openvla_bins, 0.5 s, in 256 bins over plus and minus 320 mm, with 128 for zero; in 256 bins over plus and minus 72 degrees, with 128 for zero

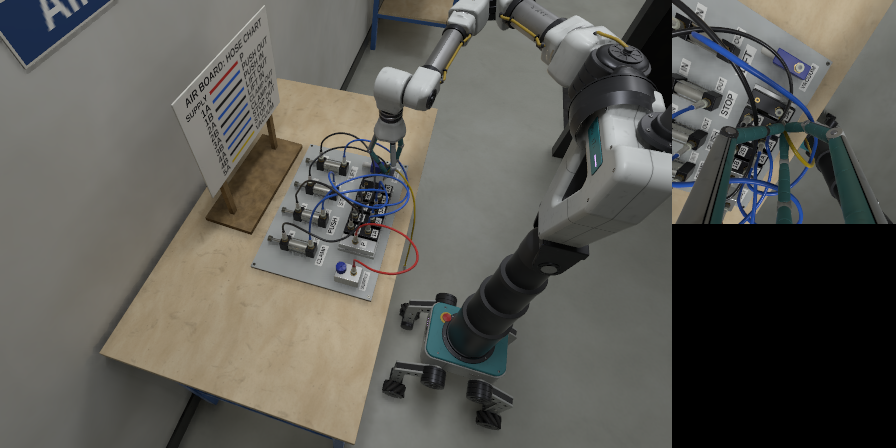R 153 -159 1145, 6 58 82, 94 24 -24, 3, tips 0 -6 199, 6 4 200, -9 6 200. Base. Camera 1841, -1 -56 -83

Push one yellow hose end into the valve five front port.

128 128 128 128 128 128 0 128 128 128 128 128 128 128 128 128 128 128 128
